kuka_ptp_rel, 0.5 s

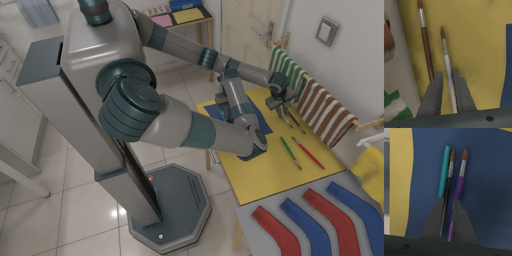R joints 46 3 -78 92 45 -98 -8, 464 99 798, 1 0 -100, 100 -1 1, 17. L joints 50 7 -66 63 31 -73 -38, 741 25 779, 35 0 -94, -94 0 -35, 20. Torso joints 816. Base. Camera 132 -585 1641, 12 63 -77, 95 -30 -9

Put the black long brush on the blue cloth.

R: PTP_REL {A1 2.33, A2 7.25, A3 2.55, A4 4.46, A5 2.01, A6 0.00, A7 -2.80}
L: PTP_REL {A1 -0.16, A2 -0.01, A3 -0.07, A4 -0.04, A5 -0.21, A6 0.30, A7 0.10}
L: GRIP(11.6)
